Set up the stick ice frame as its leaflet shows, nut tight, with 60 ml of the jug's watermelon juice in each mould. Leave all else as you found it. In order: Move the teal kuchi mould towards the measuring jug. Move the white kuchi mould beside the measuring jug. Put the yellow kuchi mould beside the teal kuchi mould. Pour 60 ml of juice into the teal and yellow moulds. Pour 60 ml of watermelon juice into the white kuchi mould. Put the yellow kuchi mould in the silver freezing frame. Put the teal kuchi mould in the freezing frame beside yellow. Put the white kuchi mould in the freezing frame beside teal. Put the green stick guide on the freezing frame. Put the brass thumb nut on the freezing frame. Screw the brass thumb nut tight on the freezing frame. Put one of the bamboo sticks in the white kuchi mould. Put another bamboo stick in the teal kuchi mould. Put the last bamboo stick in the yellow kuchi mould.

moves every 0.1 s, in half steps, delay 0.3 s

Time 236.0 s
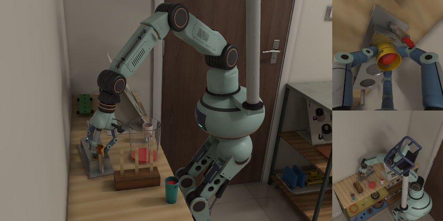C524 R444658513479597488409476467039t500472646i524514646m477513646e507549573

Rt500497500i503502500m497502500
Rt500495500i504502500m496502500
Rt500487500i511506500m488507500
Rt500490500i509505500m490506500
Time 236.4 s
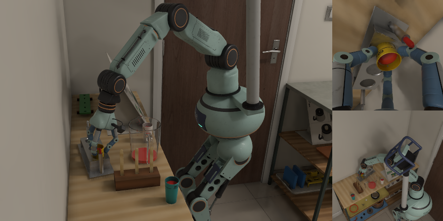C524 R444658513479597488409476467043t500470646i526515646m475514647e507549573

Ri506503500m493504500
hold
hold
hold
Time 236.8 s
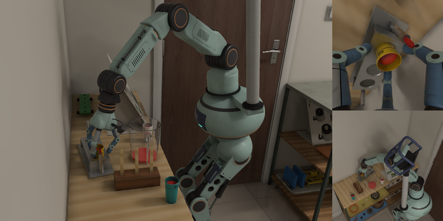C524 R444658513479597488409476467066t500459646i535520646m465520647e507549573

hold
R500496500
R500480500
R501460499
